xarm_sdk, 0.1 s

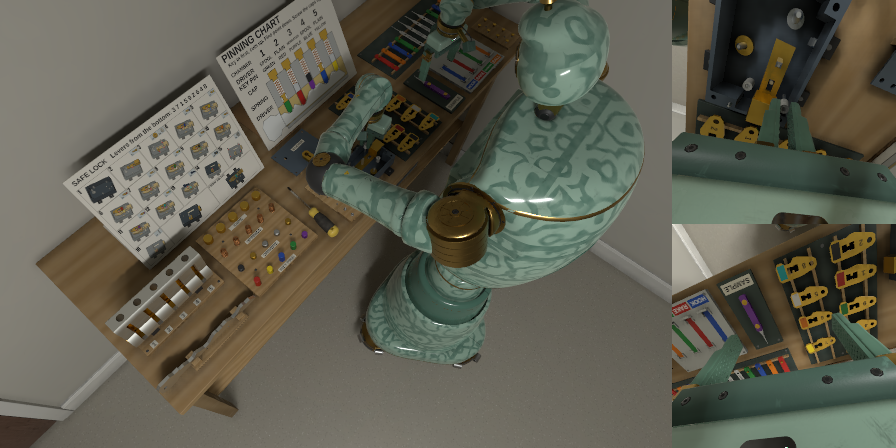R 381 -294 1044, 0 0 -100, 15 99 0, 110. L 423 -38 912, -1 -1 -100, 99 15 -1, 11. Base. Camera 28 653 1950, 25 -37 -89, -78 -63 4
right.set_servo_cartesian([381.1, -294.3, 1044.5, 179.9, -0.2, 171.2])
right.set_gripper_position(850)
left.set_servo_cartesian([423.0, -38.4, 911.9, -179.6, 0.5, 98.8])
left.set_gripper_position(84)
base.move(0.0, 0.0, 0.0)

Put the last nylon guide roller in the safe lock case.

right.set_servo_cartesian([381.0, -294.2, 1044.5, 180.0, -0.2, 171.1])
left.set_servo_cartesian([423.1, -38.5, 911.9, -179.6, 0.5, 98.8])
left.set_gripper_position(200)
